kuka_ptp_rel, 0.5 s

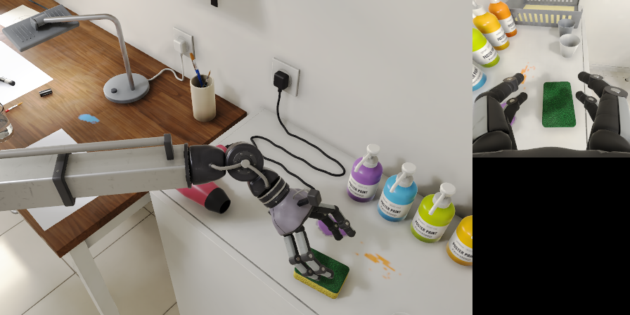R joints 86 139 190 -41 -51 144, -12 -972 882, -46 -67 -59, -82 57 0, 86, tips 18 -51 147, 18 51 147, -18 51 147, -18 -51 147. Torso joints 696. Camera -444 -778 1611, 69 -2 -73, -5 -100 -1

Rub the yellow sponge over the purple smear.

PTP_REL {A1 0.12, A2 -2.0, A3 -2.1, A4 0.14, A5 -0.56, A6 0.07}
GRIP(85.8)
SET_torso({t1 -1.6})
